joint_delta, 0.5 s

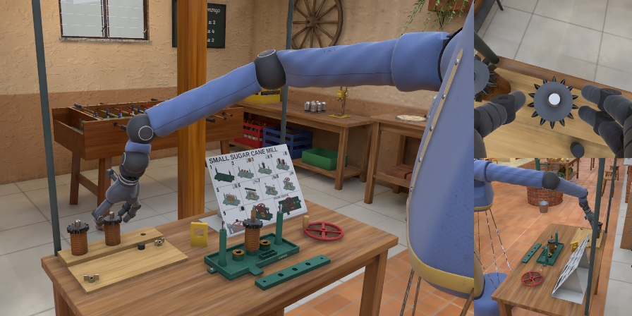R joints 86 26 -112 71 -52 -24 -119, 1042 -244 112, 48 -17 -86, -30 -95 2, 71, tips 0 -47 176, 15 46 178, -15 46 178. Torso joints 856. Base. Camera 220 802 685, 34 -90 -27, -93 -36 3

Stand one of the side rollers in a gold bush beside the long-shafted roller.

R500500500500501500500478t500512500i500488500m500488500 B500500500
